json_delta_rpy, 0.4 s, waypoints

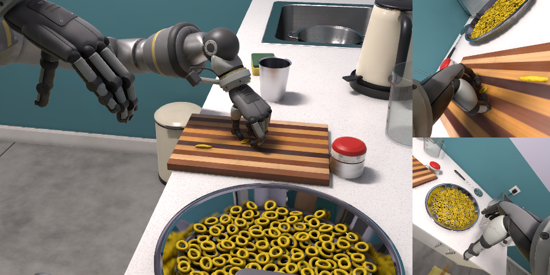R 526 -115 288, 0 0 -100, 100 0 0, 81, tips 13 -10 103, 18 89 104, 3 90 105, -11 90 102, -24 88 86. L 657 294 14, 0 0 -100, -76 64 0, 13, tips 14 -22 91, 14 -57 91, 5 -36 62, -8 -33 55, -18 -33 50. Camera 747 -549 510, -18 85 -50, 98 20 -1

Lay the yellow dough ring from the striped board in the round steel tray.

{"right": {"position": {"x": 0.1, "y": 0.5, "z": -0.2}}, "left": {"position": {"x": -0.1, "y": 0.0, "z": 0.6}, "grip": 0.06, "thumb": {"thumb_x": 0.0, "thumb_y": -5.0, "thumb_z": 0.0}, "index": {"index_x": 0.0, "index_y": 6.4, "index_z": 0.5}, "middle": {"middle_x": 0.0, "middle_y": 0.0, "middle_z": -0.3}, "ring": {"ring_x": 0.0, "ring_y": 0.0, "ring_z": -0.3}, "little": {"little_x": 0.3, "little_y": -0.1, "little_z": -0.5}}}
